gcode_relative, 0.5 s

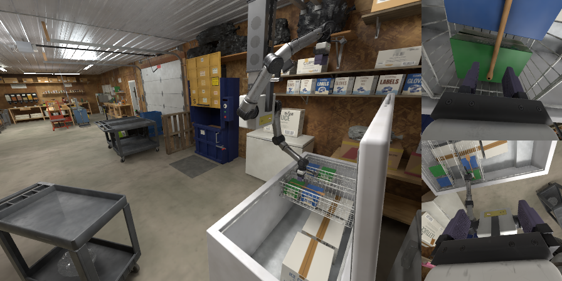R 447 -35 1177, 0 0 -100, 0 -100 0, 94. L 343 276 176, -1 0 -100, 2 -100 0, 46. Base. Camera 798 -1288 1072, -70 63 -32, 68 73 -4

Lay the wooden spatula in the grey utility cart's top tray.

T2 G91 G1 X-1.1 Y-3.7 Z-37.1
